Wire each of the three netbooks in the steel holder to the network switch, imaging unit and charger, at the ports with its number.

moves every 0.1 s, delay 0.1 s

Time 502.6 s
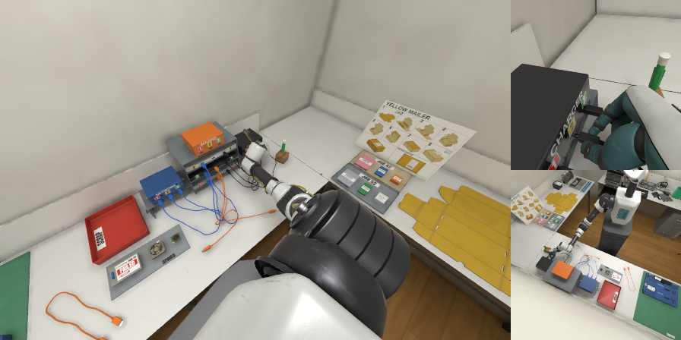C548 R501662430462579548578500562001t517535624i516557625m507545562r490543556l478542551e531617317 E450548

R499498500500501500500
Rt500511496i502488495
Rt500509497i502490496
R499498499t500514495i502485494m500500501
R496498500501504501500t501519493i504481492
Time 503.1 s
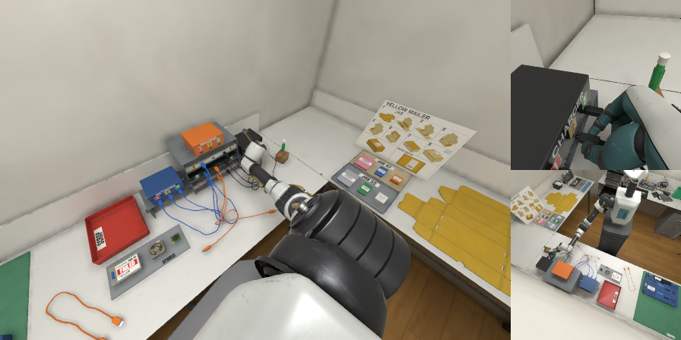C548 R501661430463579548579500562001t516535624i516557625m507545562r490543556l478542551e530617317 E450548

R494499500502509502500t501520492i504480491
R492499500504512502500t502522491i503477489
R490498501505511502500t503525489i500472486
R490498502505509503500t506529486i501469482
R491499503504508503500t508533483i505465479
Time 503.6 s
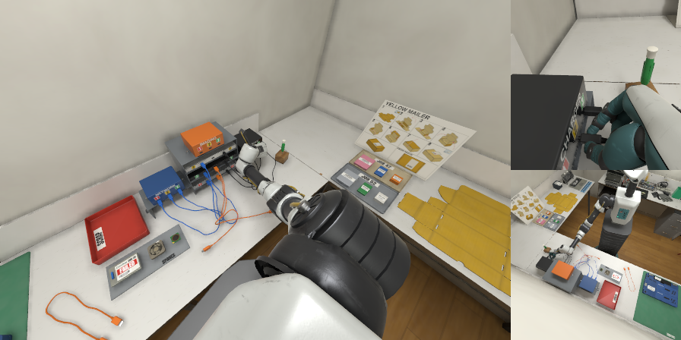C548 R499661431470575558588499547000t513537623i516557625m507545563r490543556l478542551e522617318 E450548

R491499504504506502500t510537480i508462476
R490499505503504502500t511540477i509459472
Rt512539477i510459472
hold
Rt513535479i510455470
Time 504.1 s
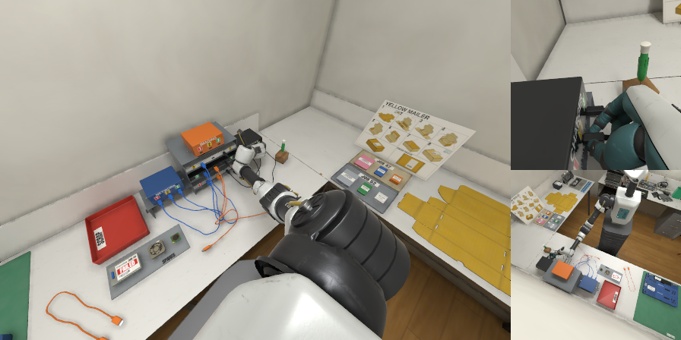C548 R497662432472573563591500541000t511541622i516560625m507545563r490543556l478542551e518616319 E450548

R494498502501499501500
hold
Rt514534480i511455470
Rt514531482i509458475
R496498503498494499500t514528486i508462479
R499498503496488498500t514525488i508464482
